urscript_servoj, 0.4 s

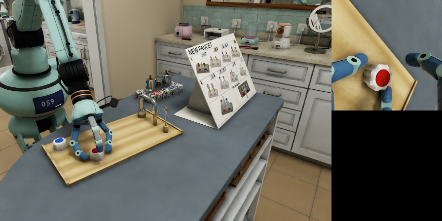R joints 11 39 102 27 -15 43, 633 -164 878, 65 -26 -71, 1 -93 36, 62, tips 0 -39 146, 34 19 147, -34 19 146. Torso joints 266. Camera 1140 -494 1292, -55 70 -45, 79 62 0
servoj([0.1915, 0.6820, 1.7886, 0.4679, -0.2646, 0.7435])
rq_move(144)
set_thumb([0.000, -0.039, 0.146])
set_index([0.034, 0.019, 0.147])
set_middle([-0.034, 0.019, 0.146])
set_torso([0.266])

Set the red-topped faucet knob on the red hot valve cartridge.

servoj([0.1922, 0.6827, 1.7870, 0.4649, -0.2644, 0.7460])
rq_move(162)
set_thumb([0.000, -0.031, 0.147])
set_index([0.033, 0.019, 0.146])
set_middle([-0.028, 0.016, 0.147])
